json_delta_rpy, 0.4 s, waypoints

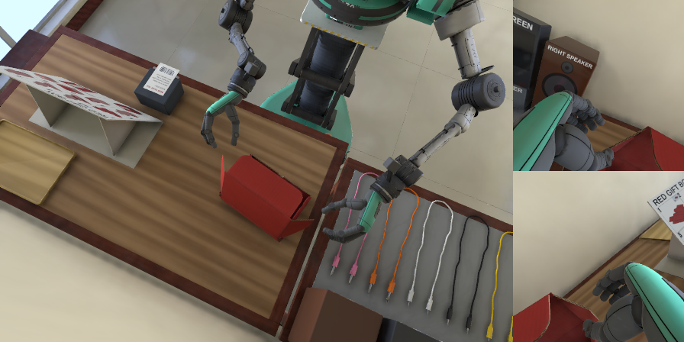R 623 -158 206, 74 48 -46, 57 -82 6, 37, tips 15 21 125, 21 73 125, 4 72 125, -13 74 122, -27 75 109. L 708 175 208, 40 -80 -46, -91 -41 -6, 36, tips 15 -21 124, 21 -72 125, 4 -72 126, -13 -73 122, -27 -75 109. Base. Camera 921 49 975, -32 -11 -94, -41 91 3

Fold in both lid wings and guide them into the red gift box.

{"right": {"position": {"x": 33.4, "y": 14.4, "z": -18.2}, "rotation": {"roll": 0.0, "pitch": -0.1, "yaw": 0.5}, "grip": 0.22, "thumb": {"thumb_x": 0.1, "thumb_y": 10.0, "thumb_z": 0.0}, "index": {"index_x": 0.0, "index_y": -8.6, "index_z": 0.0}, "middle": {"middle_x": 0.0, "middle_y": -6.9, "middle_z": 0.0}, "ring": {"ring_x": 0.0, "ring_y": -9.6, "ring_z": 0.0}, "little": {"little_x": -0.1, "little_y": -8.7, "little_z": 0.0}}, "left": {"position": {"x": 15.9, "y": -33.3, "z": -19.4}, "rotation": {"roll": -0.4, "pitch": -0.2, "yaw": 2.6}, "grip": 0.21, "thumb": {"thumb_x": 0.1, "thumb_y": -8.0, "thumb_z": 0.0}, "index": {"index_x": 0.0, "index_y": 8.6, "index_z": 0.0}, "middle": {"middle_x": 0.0, "middle_y": 10.3, "middle_z": 0.1}, "ring": {"ring_x": 0.0, "ring_y": 8.6, "ring_z": 0.0}, "little": {"little_x": 0.0, "little_y": 8.6, "little_z": 0.0}}}
